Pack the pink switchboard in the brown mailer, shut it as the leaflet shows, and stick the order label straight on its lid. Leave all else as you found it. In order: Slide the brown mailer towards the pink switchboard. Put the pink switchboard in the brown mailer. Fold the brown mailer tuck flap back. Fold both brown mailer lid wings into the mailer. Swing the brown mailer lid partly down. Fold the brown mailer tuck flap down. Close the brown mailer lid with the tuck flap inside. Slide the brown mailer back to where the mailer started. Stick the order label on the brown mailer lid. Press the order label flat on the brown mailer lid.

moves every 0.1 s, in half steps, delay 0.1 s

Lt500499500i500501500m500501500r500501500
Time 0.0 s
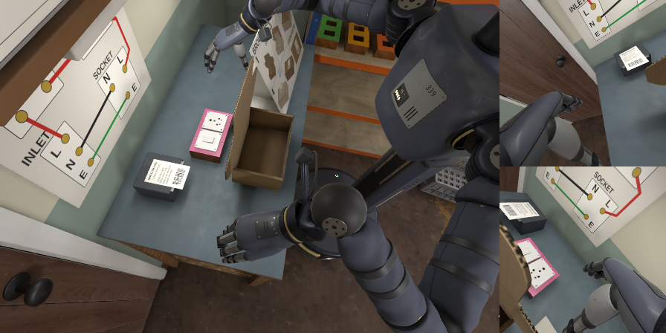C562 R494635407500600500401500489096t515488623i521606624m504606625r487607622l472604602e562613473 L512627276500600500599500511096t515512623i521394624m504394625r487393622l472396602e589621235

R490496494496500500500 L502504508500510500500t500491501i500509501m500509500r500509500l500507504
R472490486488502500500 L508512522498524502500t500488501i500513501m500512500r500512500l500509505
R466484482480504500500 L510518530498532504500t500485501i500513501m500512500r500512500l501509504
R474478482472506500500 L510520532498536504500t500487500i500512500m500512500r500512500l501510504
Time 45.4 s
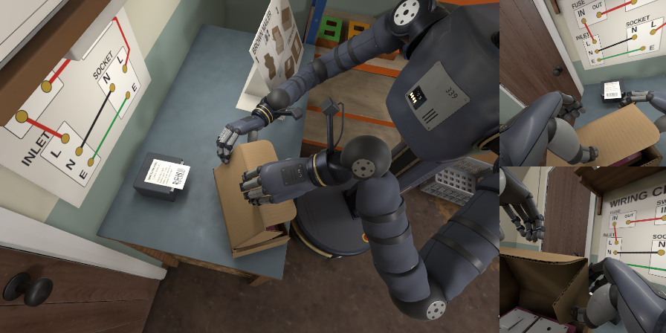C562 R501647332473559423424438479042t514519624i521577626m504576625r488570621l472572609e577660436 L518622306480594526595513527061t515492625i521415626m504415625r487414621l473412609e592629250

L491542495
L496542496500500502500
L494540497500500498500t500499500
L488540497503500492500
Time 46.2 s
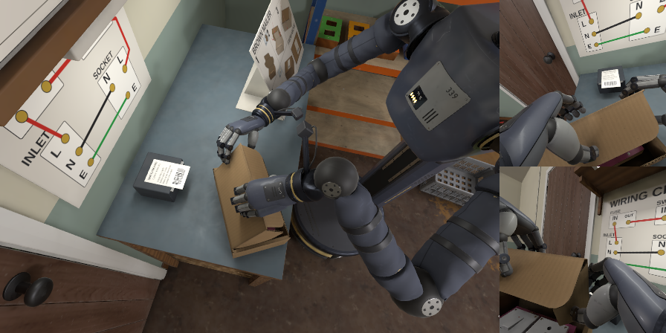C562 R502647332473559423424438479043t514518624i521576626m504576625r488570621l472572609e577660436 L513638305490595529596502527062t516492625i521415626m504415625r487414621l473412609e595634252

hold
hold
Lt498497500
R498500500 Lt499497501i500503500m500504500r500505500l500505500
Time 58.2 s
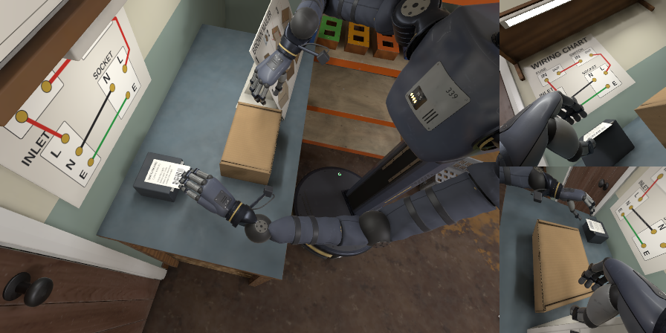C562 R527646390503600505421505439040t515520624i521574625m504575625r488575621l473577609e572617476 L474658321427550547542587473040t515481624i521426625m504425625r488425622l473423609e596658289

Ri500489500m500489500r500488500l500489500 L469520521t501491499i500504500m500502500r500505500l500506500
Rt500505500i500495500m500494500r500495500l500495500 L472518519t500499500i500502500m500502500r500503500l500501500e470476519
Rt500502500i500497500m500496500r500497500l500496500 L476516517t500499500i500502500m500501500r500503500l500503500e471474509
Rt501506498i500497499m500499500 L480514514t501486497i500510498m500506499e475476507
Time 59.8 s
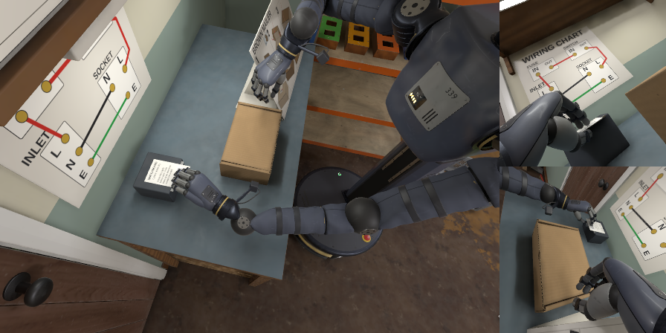C562 R527646390503600505421505439014t515533625i521561626m504562625r488562622l472564609e572617476 L464665327427550547542586473005t515464624i521444626m504442625r488444622l473441610e585651295

Lt500499499i500502499m500505500
L500500500t501491497i500506498m500501499r500504500l500505500
Lt502476490i499513494m500504497
Lt504466483i499519491m501507495r501504498
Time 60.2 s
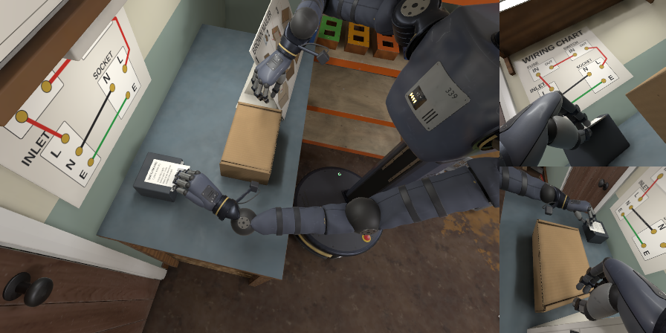C562 R527646390503600505421505439014t515533625i521561626m504562625r488562622l472564609e572617476 L464665326427550547542587473000t515462625i521446626m504446626r487449622l473447610e585651295

L500496500t505465481i498522489m501508495r501507497
L500484500t505468482e504500482
L502472498t505469483i500523489r501506497e505500474
L504462500m500507497e505500476
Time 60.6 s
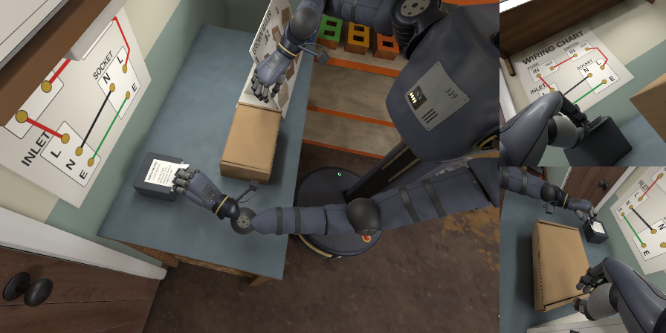C562 R527646390503600505421505439014t515533625i521561626m504562625r488562622l472564609e572617476 L464663327427550547542587473000t515457623i521446626m505447624r487451622l473450610e586651293

L504444500r501501500e503498472
L502424500e498490462
L500412500e494480451
L498410500t504471484m500510495r500501499e490470448
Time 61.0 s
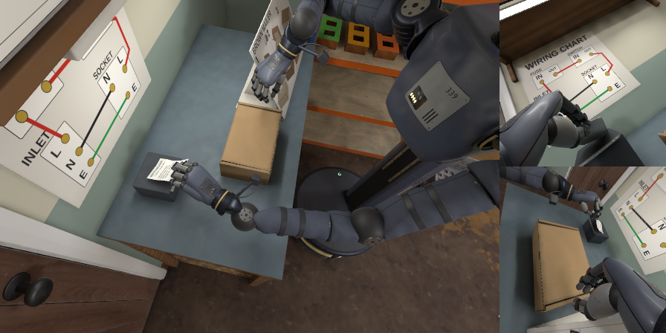C562 R527646390503600505421505439014t515533625i521561626m504562625r488562622l472564609e572617476 L465651327427550547542586473000t515456623i521447626m504446625r489455620l473450610e586650287

L500428500e488472460
L502464500e494484481
Le498496496
hold
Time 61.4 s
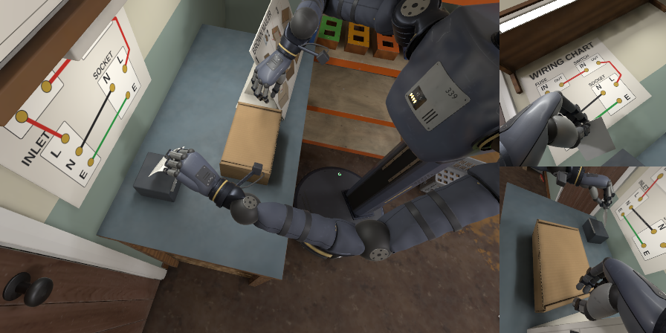C562 R527646390503600505421505439014t515533625i521561626m504562625r488562622l472564609e572617476 L465637327427550547542586473000t515456623i521447626m503446625r489456619l473450610e584644278

hold
L537502524504498502500
L575502551507496505500
L591502563509494505500
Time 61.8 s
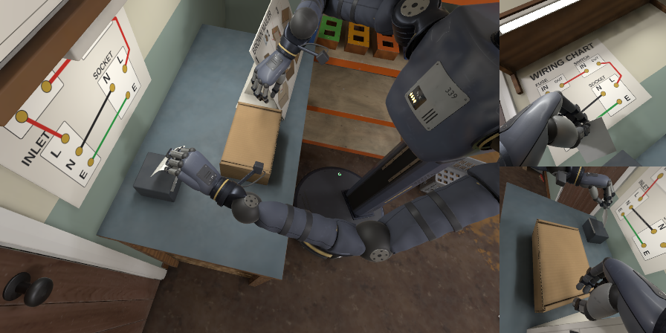C562 R527646390503600505421505439014t515533625i521561626m504562625r488562622l472564609e572617476 L467637329427549547542587474000t515456623i521447626m503446625r489456619l473450610e587646277

L591500565511496505500e527480425
L591504563511496505500e519480442
L589506563510496503500e519500472
L589506565508496503500t504472485m502510495e523518497
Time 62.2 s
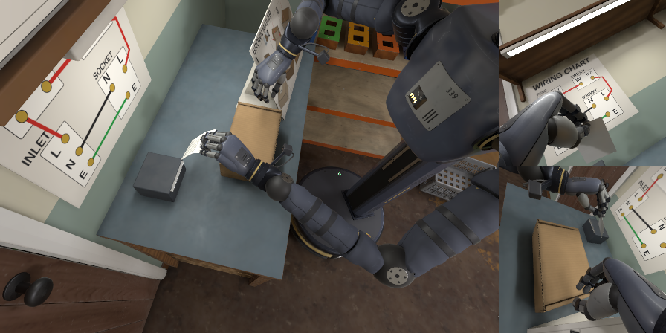C562 R527646389503600505421505439014t515533625i521561626m504562625r488562622l472564609e572617476 L487637342423543548539590483000t515456623i521447626m503446625r489456619l473450610e594645264

L589504565510496503500e527530511
L589502563510496503500e528540523
L587504562509494505500e529544529
L584508558509494505500e532544536
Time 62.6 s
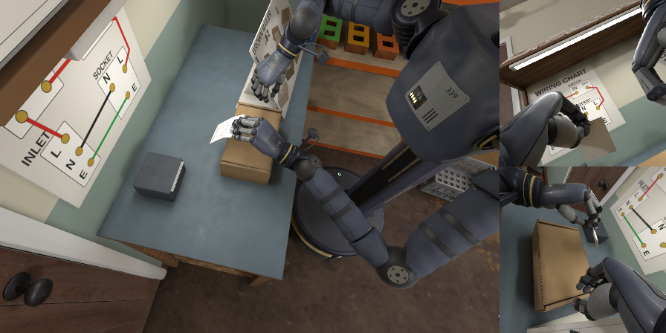C562 R527646390503600505421505439014t515533625i521561626m504562625r488562622l472564609e572617476 L506638356420538548538592490000t515456623i521447626m505446625r489456619l473450610e599651265

L576514553508496503500e536544538
L550528534e531534528
L525540513502500502500e525522513
L512542501e522512503
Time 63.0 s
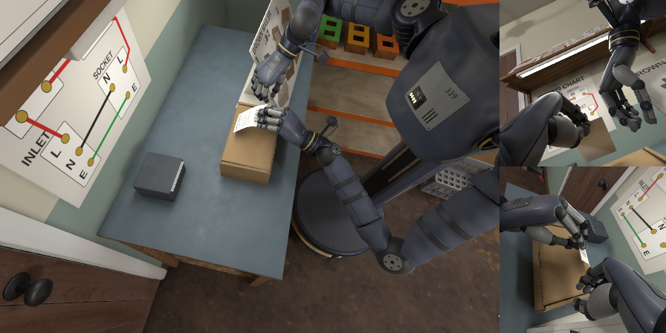C562 R527646390503600505421505439014t515533625i521561626m504562625r488562622l472564609e572617476 L522641367418533546536593496000t515456623i521447626m505446625r489456619l473450610e606660272

L510536497
L506520497
hold
L500500500t503472486i498523488
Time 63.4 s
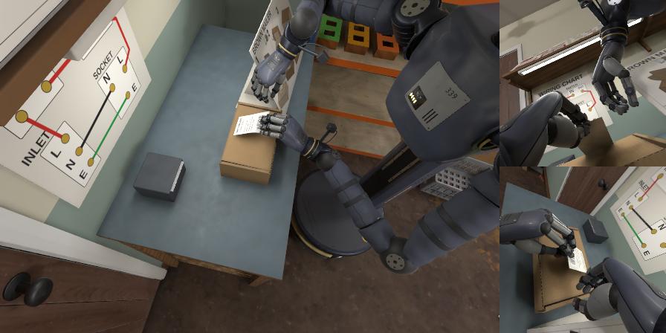C562 R527646390503600505421505439014t515533625i521561626m504562625r488562622l472564609e572617476 L524648367418532547535594497000t515456623i521447626m505446625r489456619l473450610e610662272

hold
R496500498 L500502500
R474504483 L504510498502498498500
R452508466 L506518499
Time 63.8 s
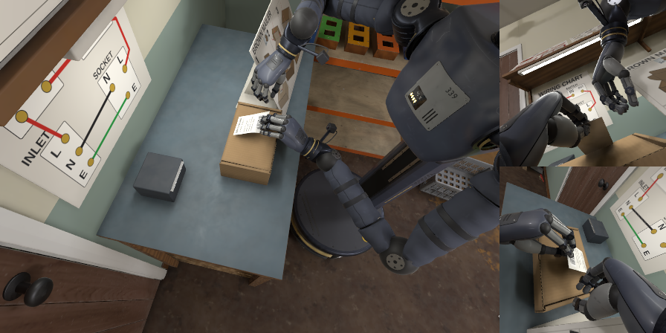C562 R527646389503600505421505439014t515533625i521561626m504562625r488562622l472564609e572617476 L524649367418532547535594497000t515456623i521447626m505446625r489456619l473450610e610662272

R440512459 L506524499
R440512459 L506524497
R452514458500500500500 L508524497
R469516458500500500500 L508522499
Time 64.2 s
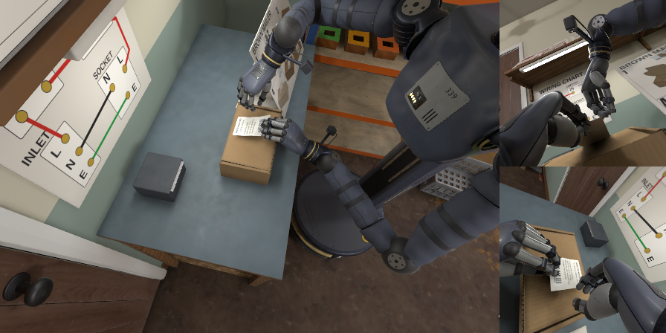C562 R515648381503600505421505439014t515533625i521561626m504562625r488562622l472564609e563622465 L525653366418533546536593498000t515456623i521447626m505446625r489456619l473450610e612663273

R481520459 L506514499
R488520464e483508472
R494512479
hold
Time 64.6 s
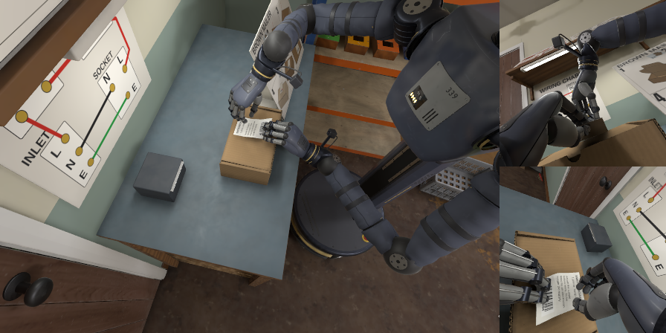C562 R510652373504600505421506439014t515533625i521561626m504562625r488562622l472564609e558625457 L527656366418532546535593498000t515456623i521447626m505445625r488455620l473450610e614664273

R500500500 Lt504473486i498524488m500512494
hold
L498502500502498500500
R500506498500498500500 L500504498508494497500
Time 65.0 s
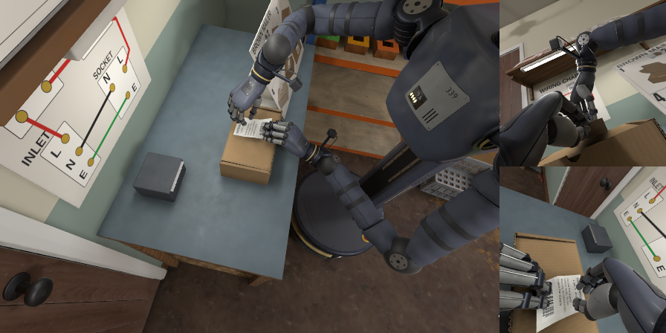C562 R510653372503600505421505439014t515533625i521561626m504562625r488562622l472564609e557625456 L527656366418532546535593498000t515456623i521447626m504445625r488455620l473450610e614664273

R498510498 L502504498515492496500
R498514500 L500504498512494497500
R498516500 Lr500503499
R498518500
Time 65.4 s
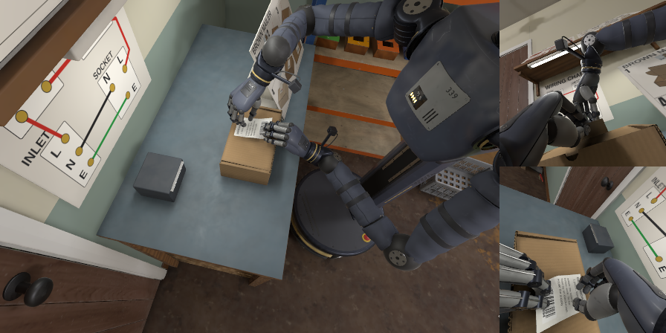C562 R510654372503600505421505438014t515533625i521561626m504562625r488562622l472564609e558625456 L527656366416530545536593506000t515456623i521447626m504445625r488454620l473450610e615666275

R498518500
R500516500
R500516500
hold
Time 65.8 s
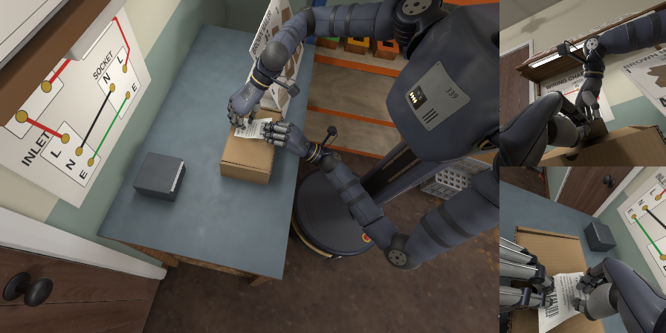C562 R510658372503600505421505438014t515533625i521561626m504562625r488562622l472564609e559627457 L527656366416529545536593507000t515456623i521447626m504445625r488455620l473450610e615666275

hold
Lt503479491i499517492m500509496r501502499
Lt501493498i500506498m500503499r500501500
Ri500501499 Lt500501500i501499500m500499500r500499500l500499500
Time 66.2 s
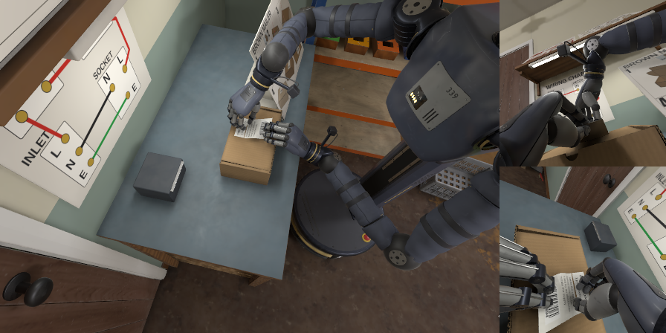C562 R510659372503600505421505438013t515533624i521561626m504562625r488562622l472564609e559627457 L527656366416529545536593507000t515456624i519448626m504445625r488455620l473450610e615666275

Rt501499500 Lt500502500i502498500m501498500r500498500l500497500
Lt500503500i500497500m500497500r500496500l500496500
Rt501498500 Lt500504500i500496500m500496500r500496500l500495500
Ri501501501 Lt499510500i501493500m500494500r499487500l500491500
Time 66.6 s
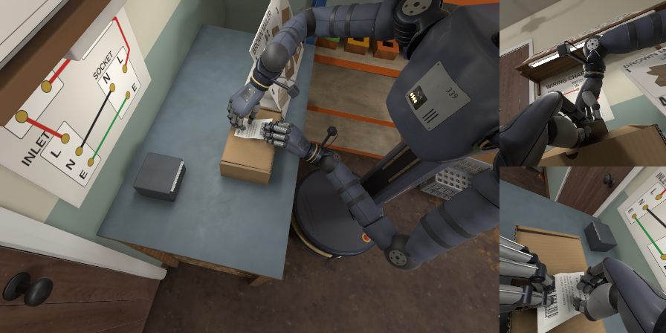C562 R510659372503600505421505438014t515533624i521561625m504562625r488562622l472564609e559627457 L527656366416530545537593507000t516458624i520445626m504443626r487452621l473447610e615666275

Lt499511500m500497500r500487500l500494500
Rt500503499i500502500 Lt499510500r500491501l500494500
Rt500501500i500501501 Li500499500l500496500
R502506498 Lt500506501
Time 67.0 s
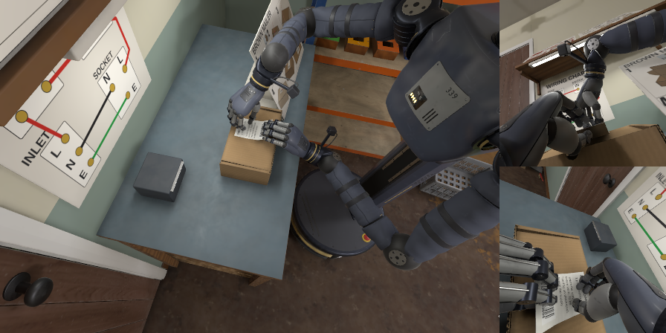C562 R509659372503600504421505438014t515532624i521561625m504561625r488562622l472564609e559627457 L527656366416530545537593507013t515467623i521438626m504438626r487439621l473439610e615666275

R508506499i500501501
R514506498 Lt500506502
R521506496i500502501
R525506495
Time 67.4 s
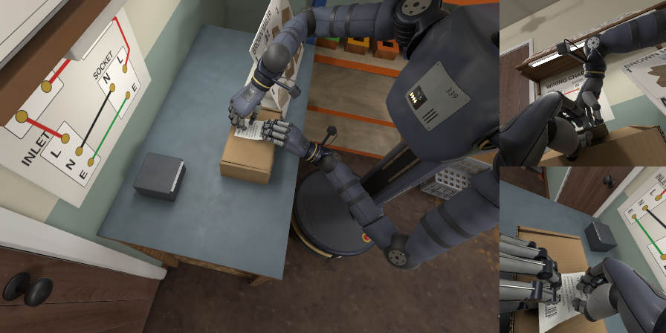C562 R511659372503600504421505438014t515532624i521561625m504561625r488562622l472564609e559627457 L527656366416530545537593507014t515468624i521438626m504438626r487438622l473436610e615666275

R527506495
R527508495 L502502500
R519508496 L506502499
R510508499 L512500497
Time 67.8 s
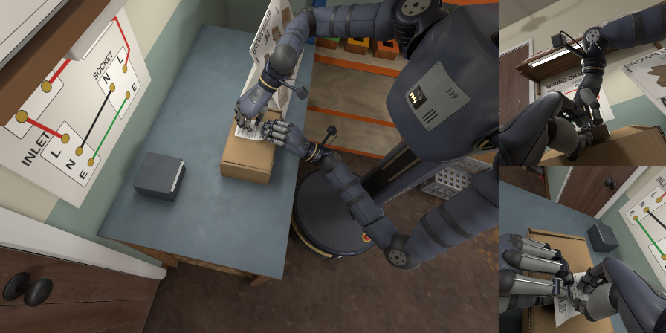C562 R516659370502600504421504439015t515532624i521562626m504561625r488562622l472564609e560628458 L527656366416530545537593507016t515469625i521438626m504438626r487438622l473436610e615666275

L523500497t500502501
Ri501501500 L529500495t500501500
L535500494
Ri500505500 L539498492t501499499
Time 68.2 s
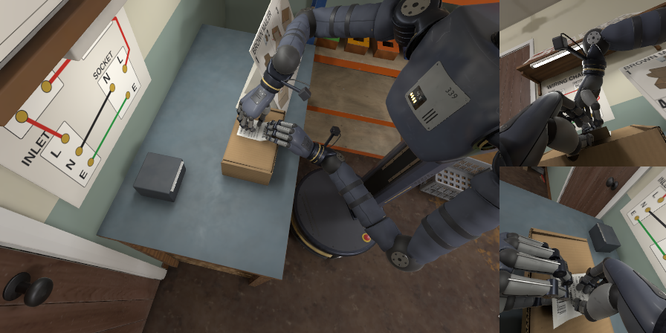C562 R517659370503600504421505438013t515532624i521558625m504561625r488562622l472564609e560628458 L530656365416530545537593507018t514472626i521438626m504438626r487438622l473436610e618666274

Ri500506501 L544494487t501498499e525498479
L546490485t502497499e525496475
Ri500506502m499502502 L530490487t502495499e516498484
Ri500507502m499503502 L513494495t502493499
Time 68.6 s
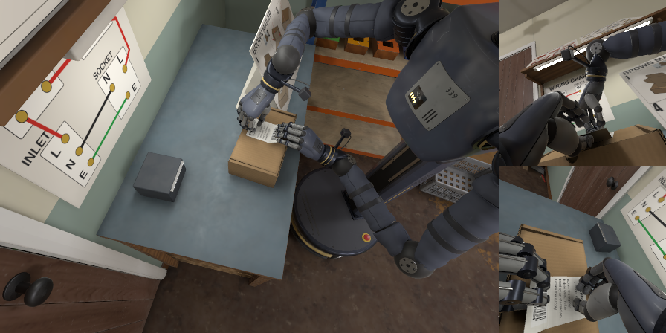C562 R517659370503600504421505438012t515532624i521559624m504560624r488562622l472564609e560628458 L538655363416530545537593507020t514473625i521438626m504438626r487438622l473436610e623666270

Ri500507502
Ri500506502 Lt500499500
Ri500506502
Ri500507502
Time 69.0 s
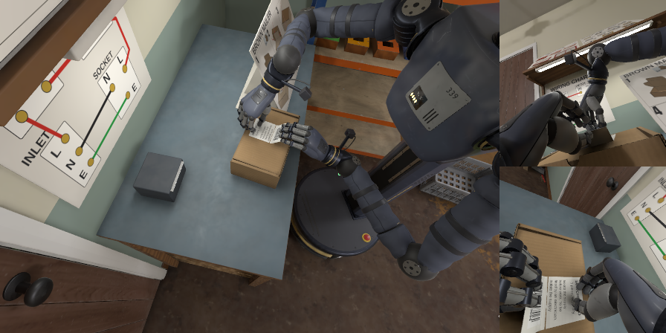C562 R517659370503600504422505438013t515532624i521560625m504561625r488562622l472564609e560628458 L540654362416530545537593507013t516467624i521438626m504438626r487438622l473436610e624666269

Ri500507502m500503501 L498502500
L496504500
hold
Ri500507502
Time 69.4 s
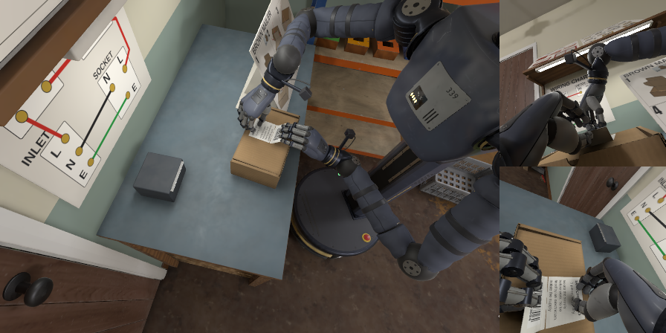C562 R517659370503600504422505438014t515532624i521560625m504561625r488562622l472564609e560628458 L540654362416530545537593507014t516467624i521438626m504438626r487438622l473436610e624666269

Ri500508502m501502501
hold
L504496498t499508500i500492500m500492500r500492500l499492500
L513492495t499516500i500485500m500486500r501487500l500486500
L519490492t500514500m500487500r500487500l500487500
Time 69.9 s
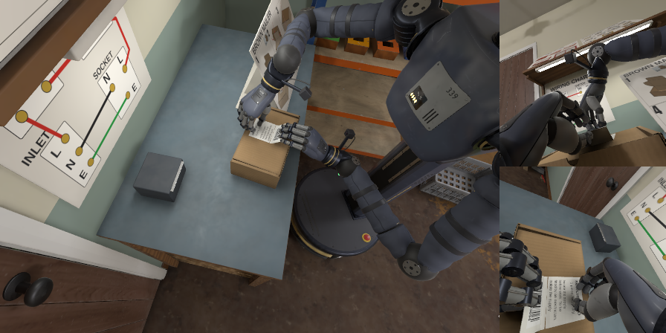C562 R517659370503600504422505438014t515532624i521561625m505562626r488562622l472564609e560628458 L541654362416530545537593507018t515469624i521436626m504436626r487436622l473434610e624666269

L525490491r500492500
Ri500508502m499501500 L525492489
L524496487
Ri500509502 L516498488
